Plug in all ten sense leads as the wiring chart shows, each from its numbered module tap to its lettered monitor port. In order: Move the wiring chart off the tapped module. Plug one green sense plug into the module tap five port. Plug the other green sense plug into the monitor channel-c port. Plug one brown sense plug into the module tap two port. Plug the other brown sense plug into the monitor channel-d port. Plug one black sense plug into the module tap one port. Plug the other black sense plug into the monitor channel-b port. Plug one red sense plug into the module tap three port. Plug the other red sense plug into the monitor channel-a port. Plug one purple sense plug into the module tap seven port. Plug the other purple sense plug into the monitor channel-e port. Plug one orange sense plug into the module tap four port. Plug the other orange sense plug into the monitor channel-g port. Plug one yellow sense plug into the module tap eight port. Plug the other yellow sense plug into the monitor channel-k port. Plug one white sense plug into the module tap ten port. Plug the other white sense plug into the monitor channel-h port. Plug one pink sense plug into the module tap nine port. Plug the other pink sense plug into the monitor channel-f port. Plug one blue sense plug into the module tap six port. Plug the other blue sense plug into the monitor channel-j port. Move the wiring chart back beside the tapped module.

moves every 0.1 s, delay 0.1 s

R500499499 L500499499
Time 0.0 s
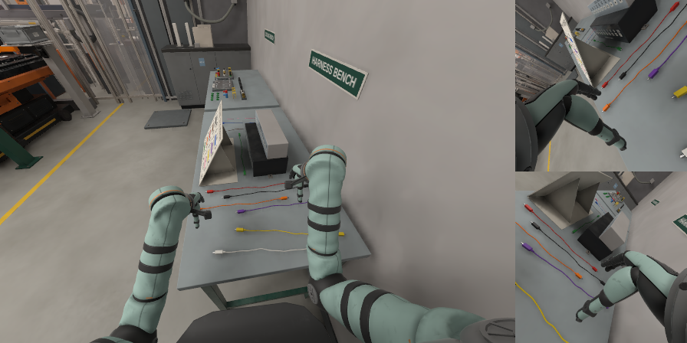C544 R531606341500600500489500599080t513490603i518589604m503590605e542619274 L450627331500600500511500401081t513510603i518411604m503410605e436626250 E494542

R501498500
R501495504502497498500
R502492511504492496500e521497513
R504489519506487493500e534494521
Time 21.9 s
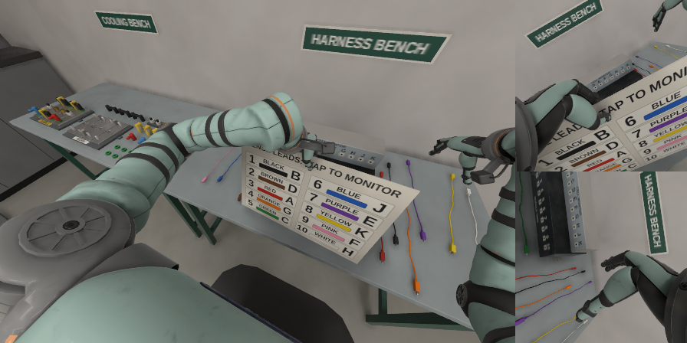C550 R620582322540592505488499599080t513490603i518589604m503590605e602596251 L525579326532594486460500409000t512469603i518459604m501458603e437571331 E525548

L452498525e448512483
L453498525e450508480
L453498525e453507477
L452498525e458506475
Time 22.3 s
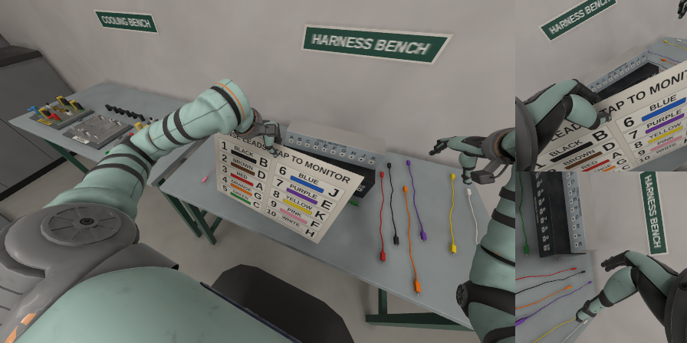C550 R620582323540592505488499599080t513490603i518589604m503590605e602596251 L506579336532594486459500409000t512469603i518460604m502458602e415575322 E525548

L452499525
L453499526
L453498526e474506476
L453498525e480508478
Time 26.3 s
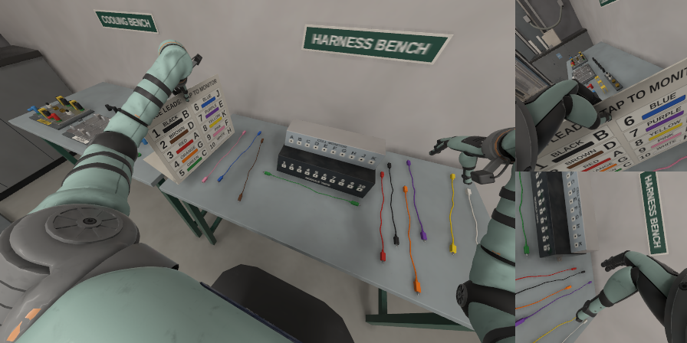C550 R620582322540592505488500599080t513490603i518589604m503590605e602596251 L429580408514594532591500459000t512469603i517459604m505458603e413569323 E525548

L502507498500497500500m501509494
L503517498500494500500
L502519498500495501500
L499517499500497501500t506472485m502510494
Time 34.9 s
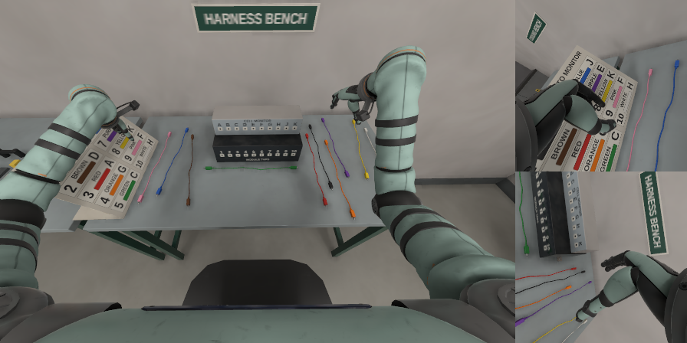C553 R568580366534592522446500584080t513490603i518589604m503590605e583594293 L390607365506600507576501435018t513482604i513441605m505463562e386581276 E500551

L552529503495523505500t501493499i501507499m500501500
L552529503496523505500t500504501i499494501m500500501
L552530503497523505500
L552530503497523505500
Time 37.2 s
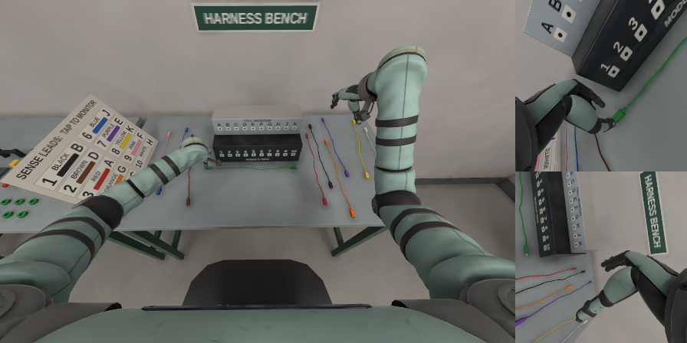C554 R568580365534592522446499584080t513490603i518589604m503590605e582594293 L444646370483599500501500400015t513480604i513441605m505463562e408594286 E500551

L499517500
L499517500
L499513499
L500507498
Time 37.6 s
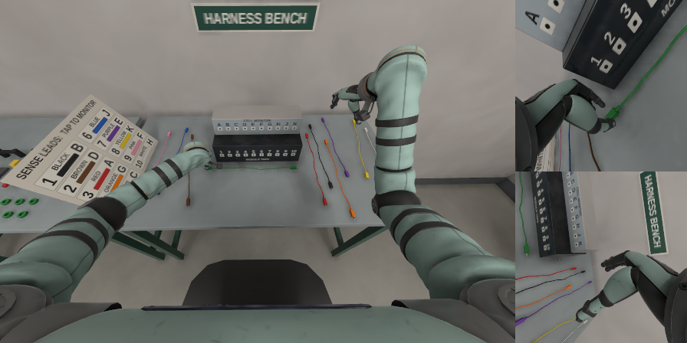C554 R568580365534592522446499584080t513490603i518589604m503590605e582594293 L444653370483599500501500400015t513480604i513441605m505463562e410596286 E500551

L500502499
hold
hold
L501499499t500496500i500502500
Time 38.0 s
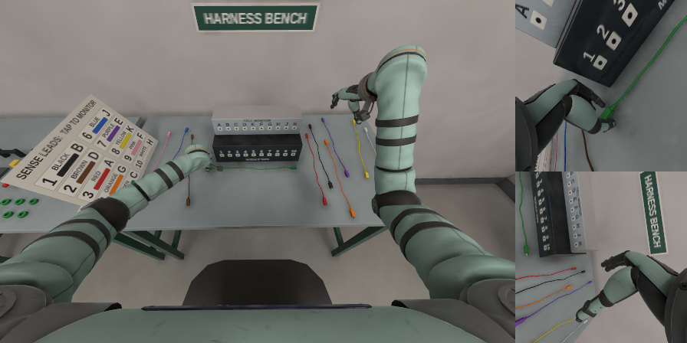C553 R568580365534592522446499584080t513490603i518589604m503590605e582594293 L443655370483599500501500400016t513480605i513441605m505463562e410597286 E500551

L502499499t500494500i500504500
hold
L501499500t501495500i500504500
Lt500495500i500504500
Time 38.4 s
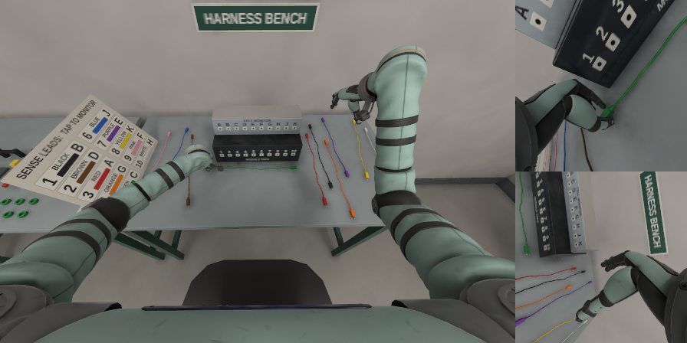C553 R568580366534592522446499584080t513490603i518589604m503590605e582594293 L444655370483599500501500400009t512475605i513445605m505463562e411597286 E500551

Lt500495500i500504500
Lt500495500i500504500
L499498499t501494499i501504500
L499490499t501494499i501504500
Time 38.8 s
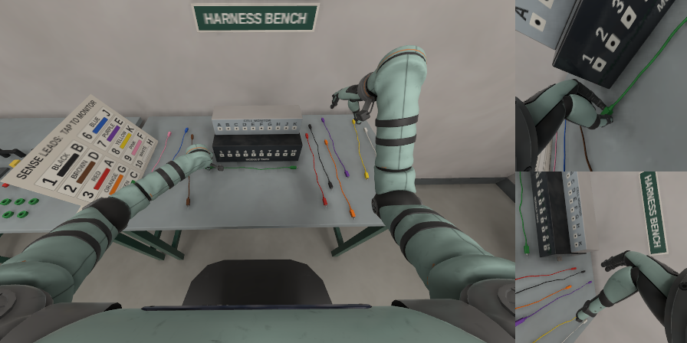C553 R568580366534592522446499584080t513490603i518589604m503590605e582594293 L444655370483599500501500400003t512471605i513449605m505463562e411597286 E500551

L500481499t501497499i500502499
L500479499t501494498i501506498m500500498
L500481498t501492497i501509497m500500497
L500488499
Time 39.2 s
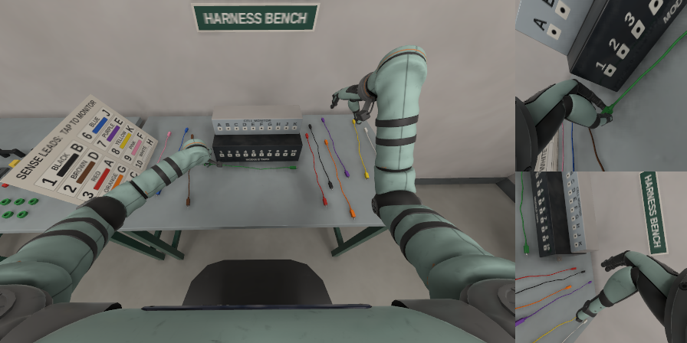C554 R568580365534592522446499584080t513490603i518589604m503590605e582594293 L444647370483599500501500400001t512470604i513449605m505463561e409595286 E500551

L500495499m500500497
Lm500500497
hold
L500496499t501491497i502509497m500500497
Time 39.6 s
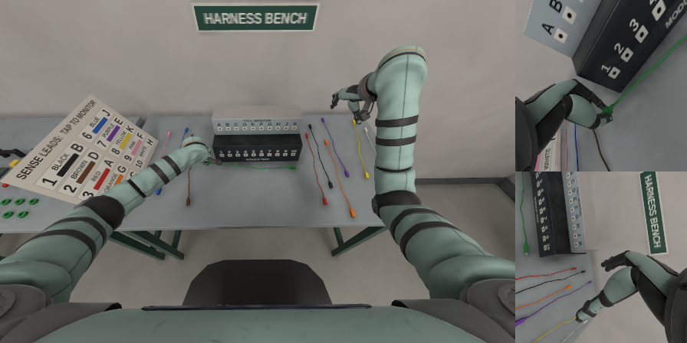C554 R568580365534592522446500584080t513490603i518589604m503590605e582594293 L444646370483599500501500400001t512470604i513450605m505463557e409595286 E500551

L500484499500504502500t501487496i502512496e496491504
L501470499500509505500i502513495m500500498e491485506
L501456499500513507500m500500498e488480508
L501446498501516509500m500500498
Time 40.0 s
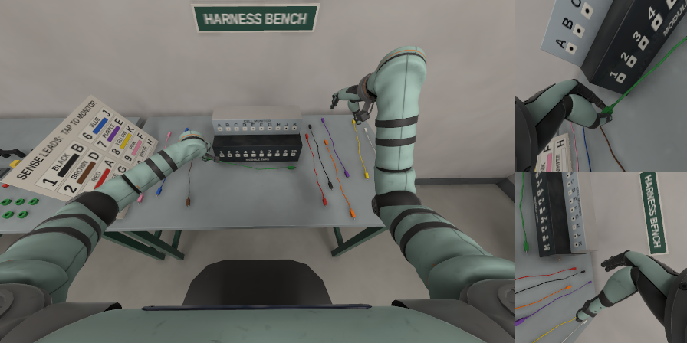C553 R568581365534592522446500584080t513490603i518589604m503590605e582594293 L444634370477597503489500401000t512470604i513450605m505463555e405589288 E500551

L501438498502518510500m500500498
L501434498503520511500m500499498
L501432498504520511500
L501432497504520511500
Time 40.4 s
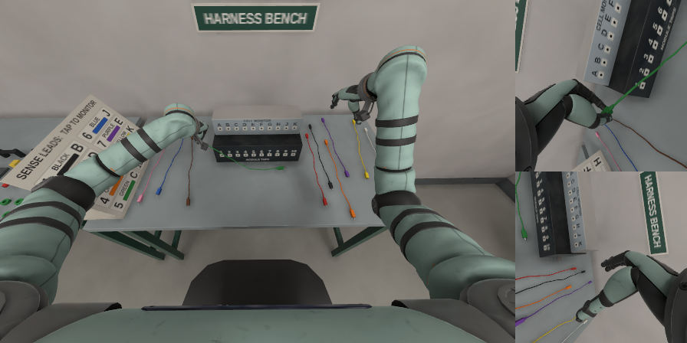C554 R568580365534592522446499584080t513490603i518589604m503590605e582594293 L444606370464592517460501408001t512470604i513450605m505462553e398577291 E500551

L505434492505521511500
L511438485506521510500
L521447473507521509500
L531456462508521509500
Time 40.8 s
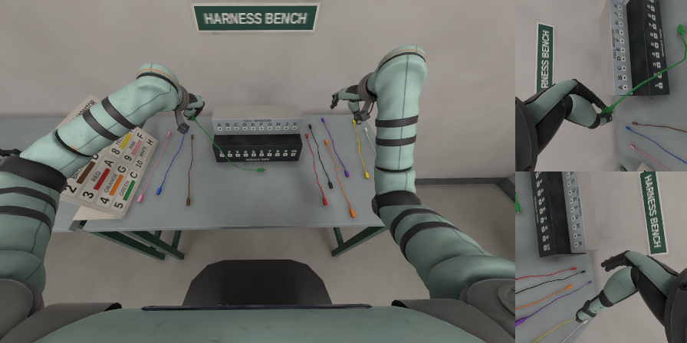C554 R568580365534592522446500584080t513490603i518589604m503590605e582594293 L451578362459581541430500429001t512470604i513450605m505462553e393564292 E500551

L535463456508521508500
L536465455509521507500
L533461458510521506500
L528456464510521505500
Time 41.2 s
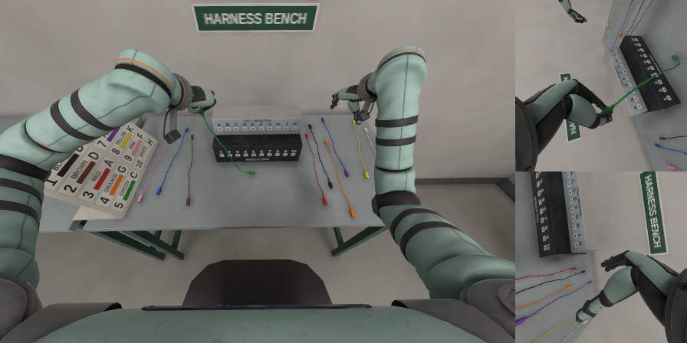C553 R568580366534592522446499584080t513490603i518589604m503590605e582594293 L465563346466570562413501451001t512470604i513450605m505462553e393556293 E500551

L517452477509519504500
L506452489508516503500
L501460496506513502500
L499471498505509501500
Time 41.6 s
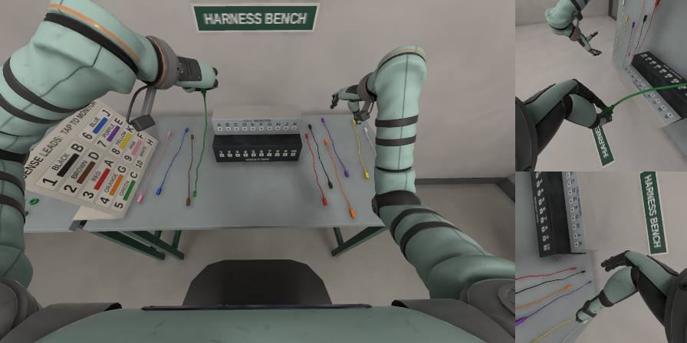C553 R568580366534592522446499584080t513490603i518589604m503590605e582594293 L470542341480560578403500476001t512470604i513450605m505462553e391547293 E500551

L499484499503505500500
L500494499
hold
hold
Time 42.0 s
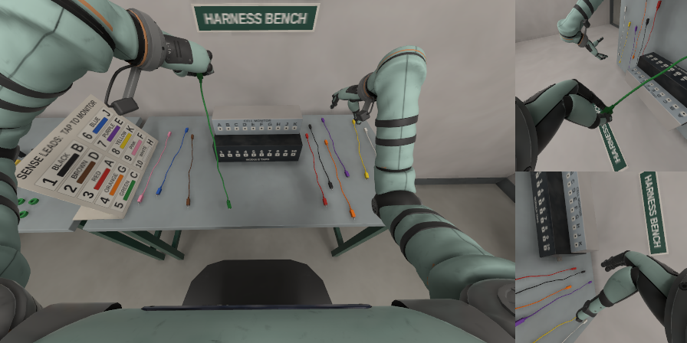C553 R568580366534592522446500584080t513490603i518589604m503590605e582594293 L470540341483558579402500479001t512470604i513450605m505462553e391546292 E500551

hold
hold
hold
hold
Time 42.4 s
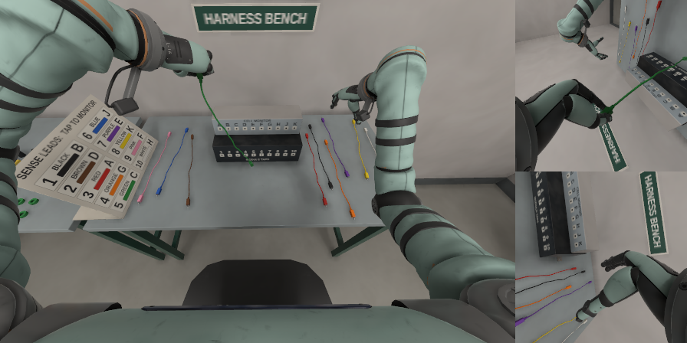C553 R568580366534592522446499584080t513490603i518589604m503590605e582594293 L470540341483558579402500479001t512470604i513450605m505462553e391546292 E500551

B500500497
L501499498 B502500487
B505499472
L501499500 B508498456
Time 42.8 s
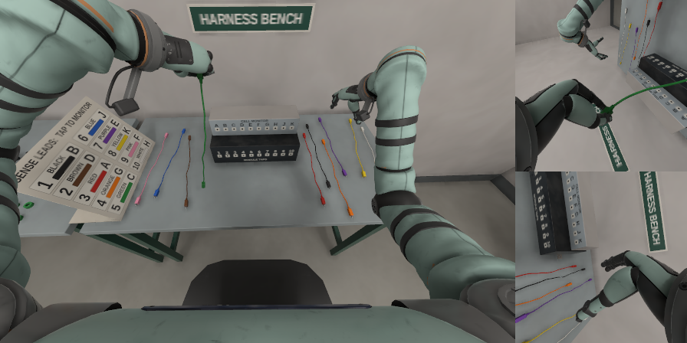C553 R568580366534591522446499584080t513490603i518589604m503590605e583594294 L470540341483558579402501479001t512470604i513451605m505462553e392546293 E500551

B509498444
B510498437
B511497434
B511497437
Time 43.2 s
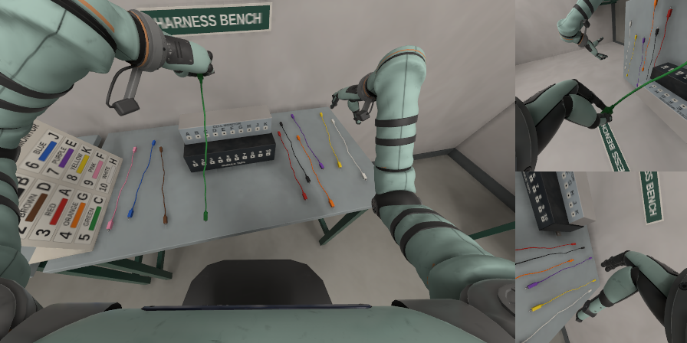C554 R568580366534592522446500584080t513490603i518589604m503590605e581594294 L470540341483559579402500479001t512470604i513450605m505462553e389546289 E500551

B509498444
B507498455
B505499470
B502500487
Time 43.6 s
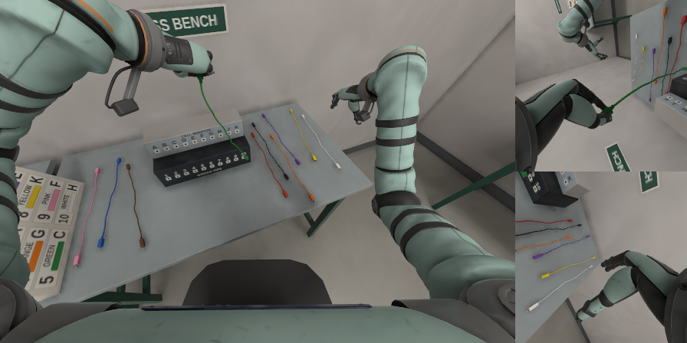C554 R568581365533592522446499584080t513490603i518589604m503590605e581594293 L470540340483558579402500478001t512470604i513450605m505462553e390546291 E500551

L498499498
hold
hold
Lt503487495
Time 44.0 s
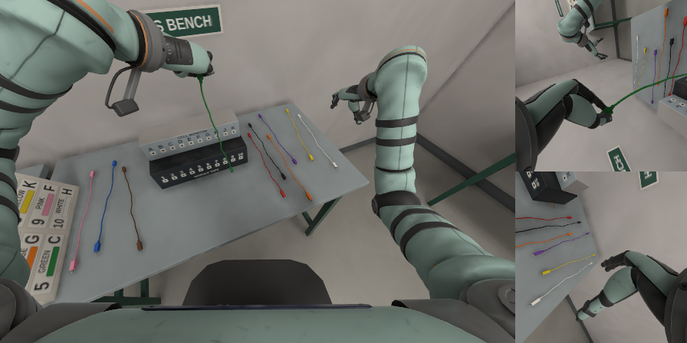C553 R568580366534592522446499584080t513490603i518589604m503590605e583594294 L470540341483558579402501478001t512470604i513451605m505462553e391546293 E500551

hold
hold
hold
hold
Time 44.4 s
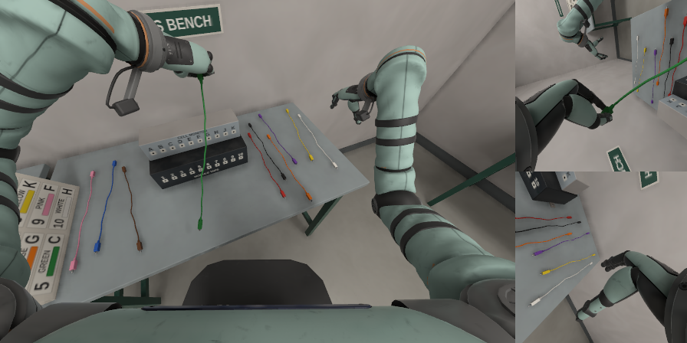C554 R568580366534592522446500584080t513490603i518589604m503590605e582594293 L470540341483559579402500479001t513470604i513450605m505462553e391546292 E500551

hold
E511500
E536502
E566503
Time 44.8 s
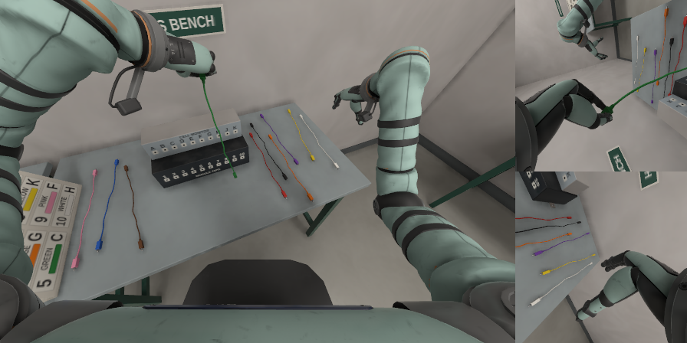C554 R575580362535592520451499587080t513490603i518589604m503590605e586594289 L476540342487558580401500483001t513470604i513450605m505462553e394546298 E502551

E588505
E589505
E568504
hold
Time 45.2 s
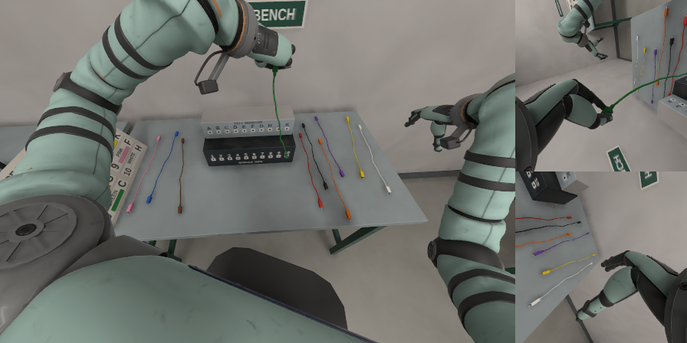C555 R619580325540592506487499599080t513490603i518589604m503590605e602594253 L520540344518558579402500522001t513470604i513450605m505462553e428546333 E525553

hold
hold
hold
hold
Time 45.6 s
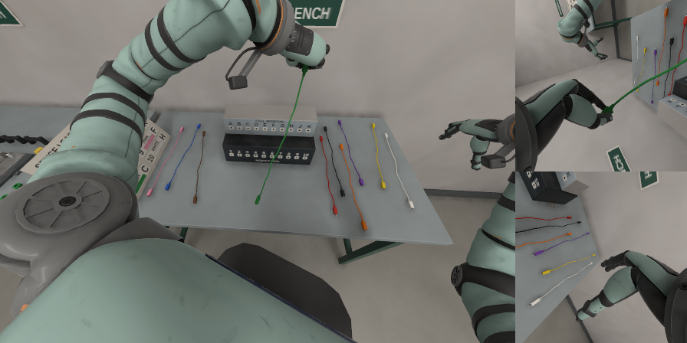C555 R622580321540592504490499600080t513490603i518589604m503590605e602594250 L523540343521558579403500525001t513470604i513450605m505462553e431546335 E526553

hold
hold
hold
Lt501487496
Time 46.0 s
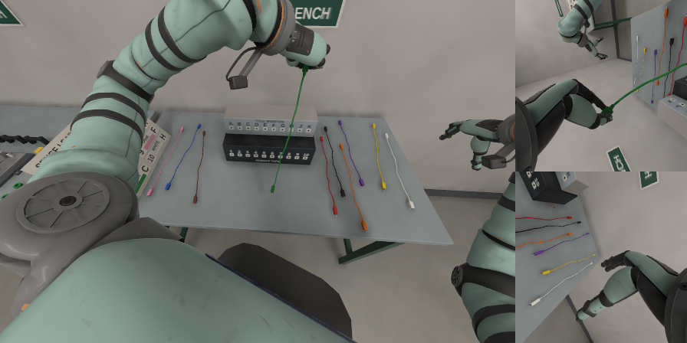C555 R622580321540592504490499600080t513490603i518589604m503590605e602594250 L524540343521558578403500525001t513470604i513450605m505462553e431546335 E526553

hold
hold
hold
hold
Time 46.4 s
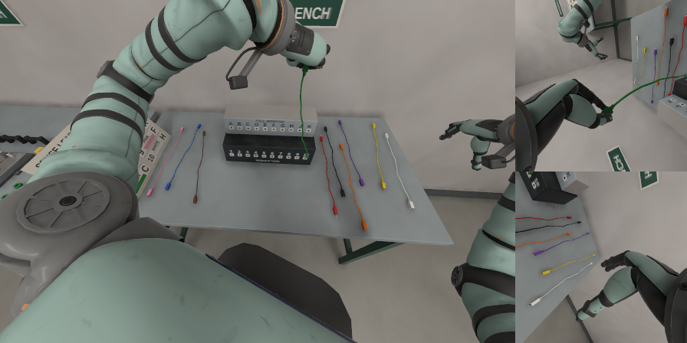C555 R622580321540592504490499600080t513490603i518589604m503590605e602594250 L524540343521558578403500525001t512470604i513450605m505462553e431546335 E526553

hold
hold
hold
hold
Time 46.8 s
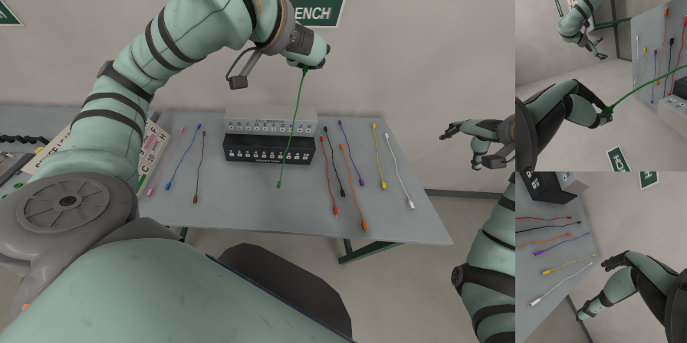C555 R622580321540592504490499600080t513490603i518589604m503590605e602594250 L524540343521558578403500525001t512470604i513450605m505462553e431546335 E526553

hold
hold
hold
hold
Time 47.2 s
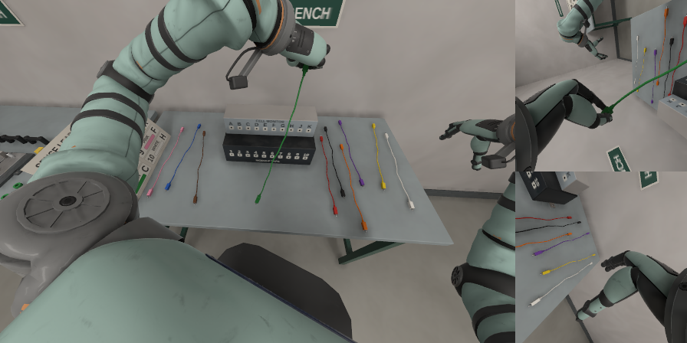C555 R622580321540592504490499600080t513490603i518589604m503590605e602594250 L524540343521558578403500525001t512470604i513450605m505462553e431546335 E526553

hold
hold
hold
hold
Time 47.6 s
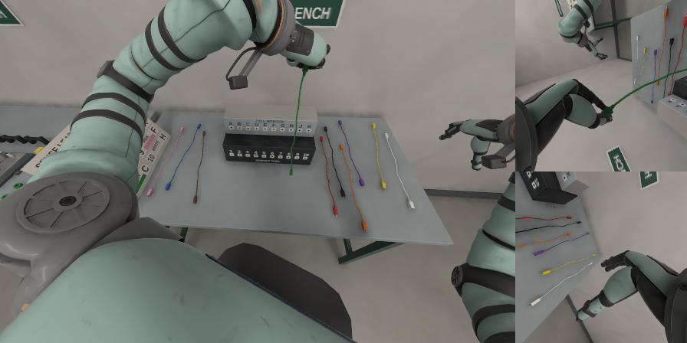C555 R622580321540592504490499600080t513490603i518589604m503590605e602594250 L524540343521558578403500525001t512470604i513450605m505462553e431546335 E526553

L487502503499500501500
L473505508497499501500
L461507513495499501500
L452509516494499502500e452508478
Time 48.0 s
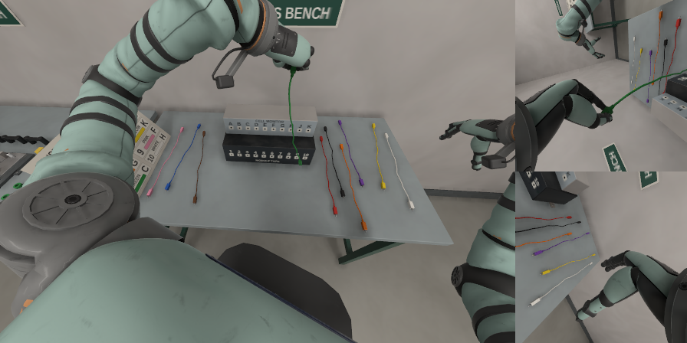C555 R622580321540592504490499600080t513490603i518589604m503590605e602594250 L513543347519562576403500524001t512470604i513450605m505462553e419547331 E526553

L445511518494498502500e449509471
L443513520493498502500e449506465
L442513521493498502500e455506463
L442512521493497502500e464507465
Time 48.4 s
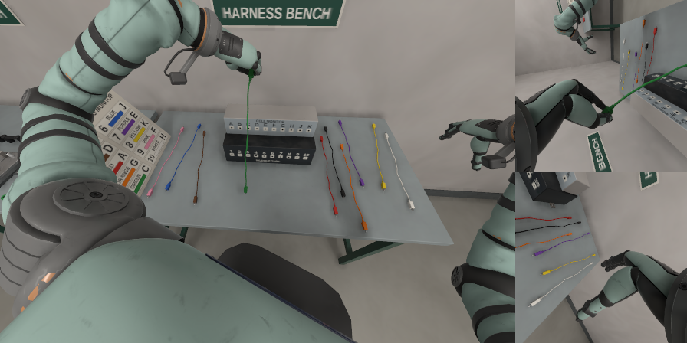C555 R622580321540592504490499600080t513490603i518589604m503590605e603594250 L485550356516571569402501522001t512470604i513451605m505462553e398551316 E526553

L443513520493497503500e474513471
L443513520493498503500
L442513521493498502500
L443515520492497502500
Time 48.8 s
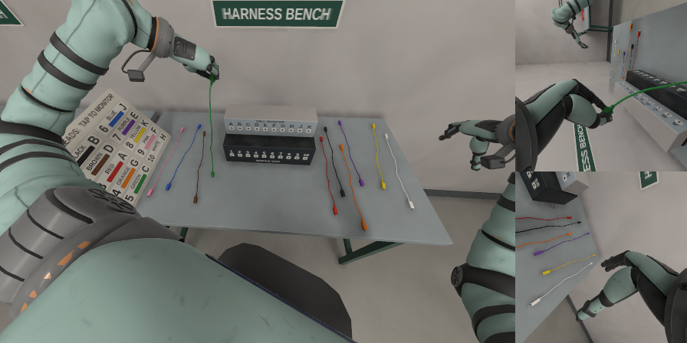C555 R622580321540592504490500600080t513490603i518589604m503590605e603594250 L463556365513577562402501520001t512470604i513451605m505462553e388558304 E526553

L453524517491497503500
L470534513490497504500
L501541503490497503500
L530543492491497502500e509516508
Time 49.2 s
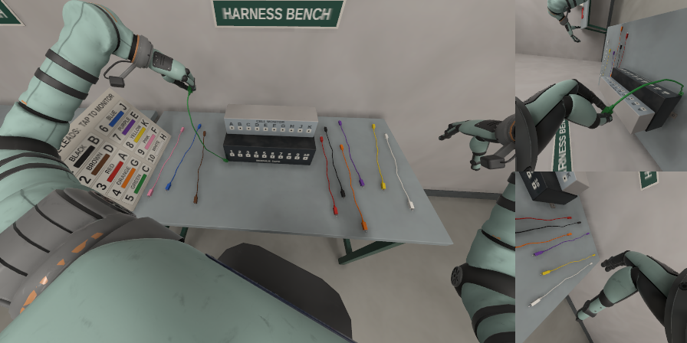C555 R623580321540592504490500600080t513490603i518589604m503590605e603594250 L451571370509586551401501516001t512470604i513451605m505462553e387563301 E526553

L543542488492498502500e513519512
L546542487493498502500
L546541486493498501500
L545541486493499500500
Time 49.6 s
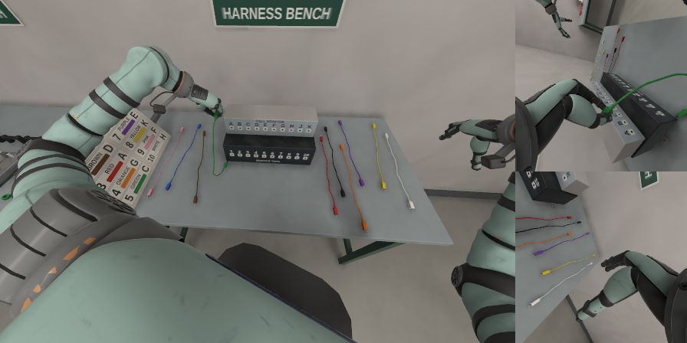C555 R622580321540592504490500600080t513490603i518589604m503590605e603594250 L470590365505591540401499513001t512470604i513450605m505462553e393571307 E526553

L545542486493499500500e528530515
L546542487493498500500e531533513
L545543488493498500500e534533511
L542545490494499500500e535532507
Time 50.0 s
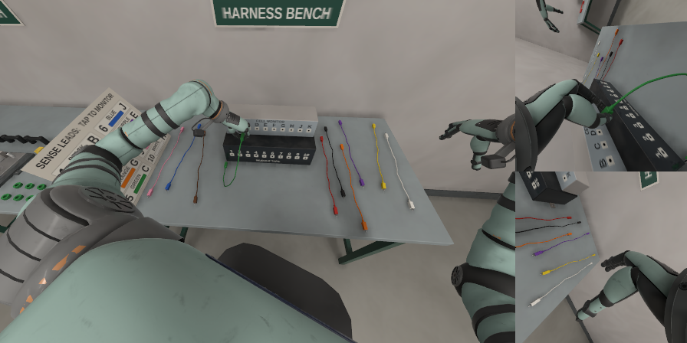C555 R622580321540592504490500600080t513490603i518589604m503590605e603594250 L489610359503596530401500510001t512470604i513450605m505462553e406584313 E526553

L535548495494499500500e533531502
L527550499494498501500e531529498
L519545501494498500500
L513537503496499500500
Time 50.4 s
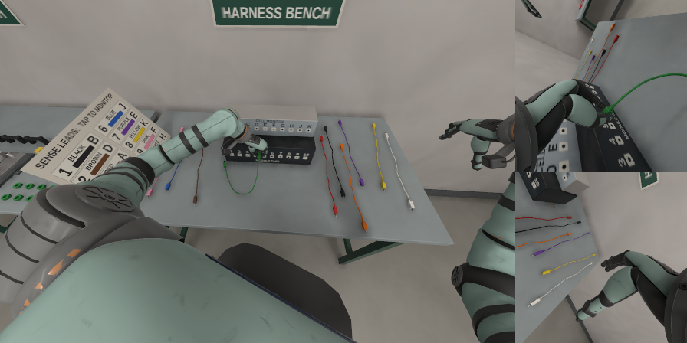C555 R622580321540592504490499600080t513490603i518589604m503590605e602594250 L501632359502598520400500508001t512470604i513450605m505462553e419596312 E526553

L508527506498499500500
L504519507499500500500
L502513508
L502509508
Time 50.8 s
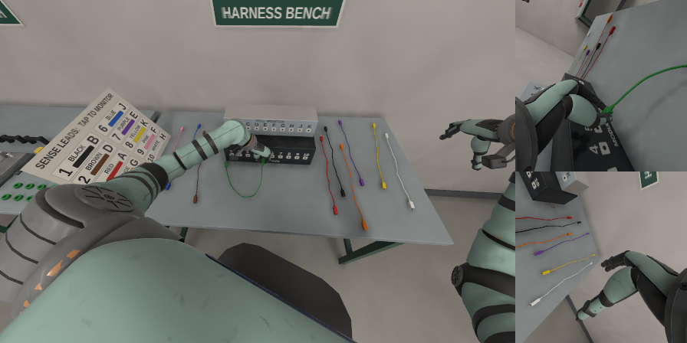C555 R622580321540592504490499600080t513490603i518589604m503590605e602594250 L503642362501599517400500508001t512470604i513450605m505462553e424599312 E526553

L501505505
L500501502
hold
hold
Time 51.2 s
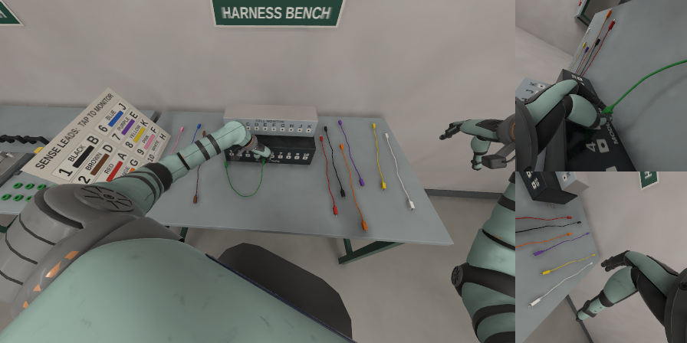C555 R622580321540592504490499600080t513490603i518589604m503590605e602594250 L504644364501598517400500508001t512470604i513451605m505462553e426600313 E526553

hold
L501498500500497500500
L501497501500494500500
L501497502
L500498502
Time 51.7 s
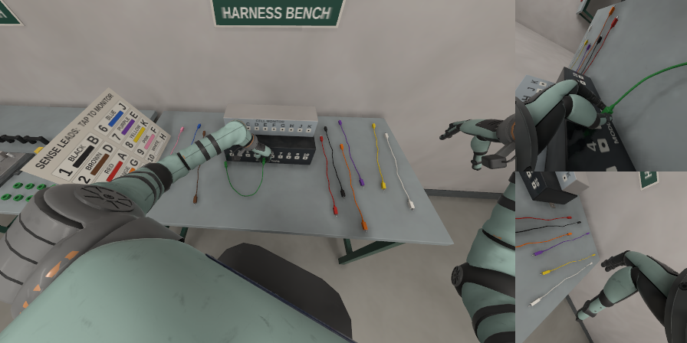C555 R622580321540592504490500600080t513490603i518589604m503590605e602594250 L504644365500598517400500503001t512470604i513451605m505462553e426600313 E526553

L500499504
L499499505
L499498503
L500498502
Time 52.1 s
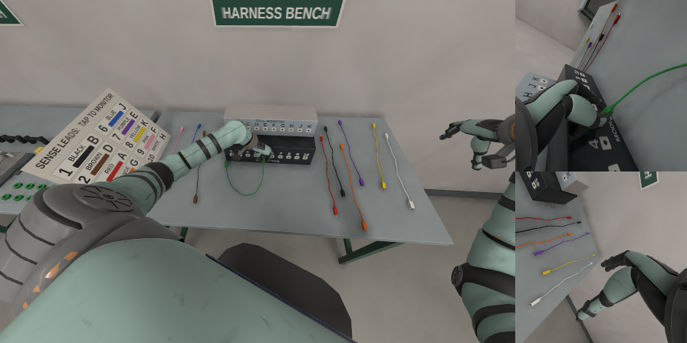C555 R622580321540592504490499600080t513490603i518589604m503590605e602594250 L504644367501599517400500503001t513470605i513451605m505462553e427599314 E526553

hold
hold
L499498503t501484494i503515494
L498498505t502474488i505524488m500501501
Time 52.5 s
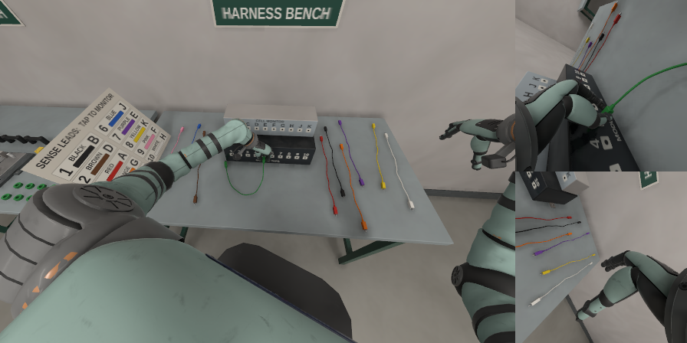C555 R622580321540592504490499600080t513490603i518589604m503590605e602594250 L504644367500599517400500503001t513470605i513451605m505462553e427599314 E526553

L498498506t502469484i505529483
L498499506i505530483
L498499507
L498499508m500499499
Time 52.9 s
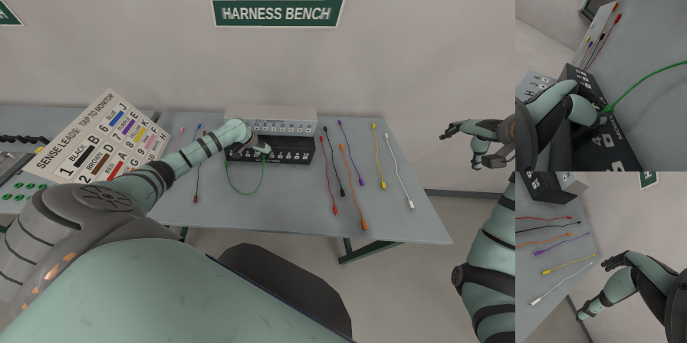C555 R622580321540592504490499600080t513490603i518589604m503590605e602594251 L504643369501599517400500503000t514469604i514451605m505463553e428599315 E526553

L498500508501499500500
L498500506
hold
L498499506
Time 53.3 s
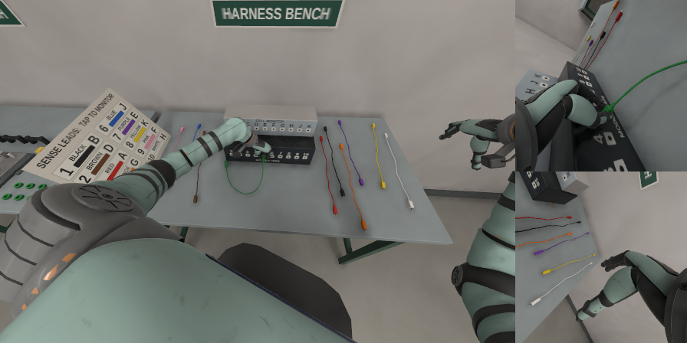C555 R622580321540592504490499600080t513490603i518589604m503590605e602594251 L504643370501599517400500503000t514468604i514451605m505462552e428599316 E526553

hold
L499500506t503469483i505529483
hold
L498499506
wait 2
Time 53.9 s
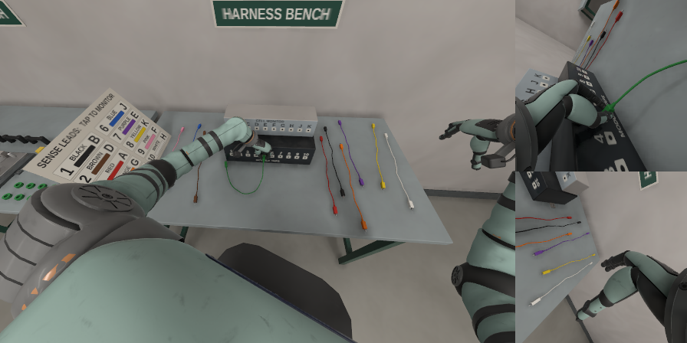C555 R622580321540592504490499600080t513490603i518589604m503590605e602594251 L504643370501598517400500503000t516468604i515451605m505462552e429599316 E526553

L499499501t500484493i502516493
L499499498500500500500t499500500i500500501
Lt500501500i500499500
Lt500501500i499499500
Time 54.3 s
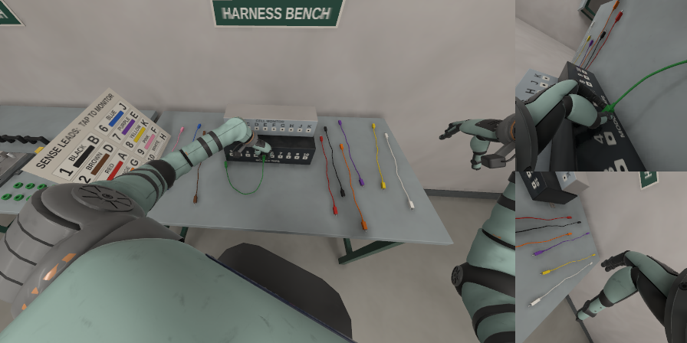C555 R622580321540592504490500600080t513490603i518589604m503590605e603594250 L504643369501599517400500503002t515470604i515449606m505462552e428599315 E526553

Lt500502500i499499499
L499495497t500502500i500498500
L498482495t499510500i499492500m500501504
L494467494500499500500t498509500i499492500m500502506
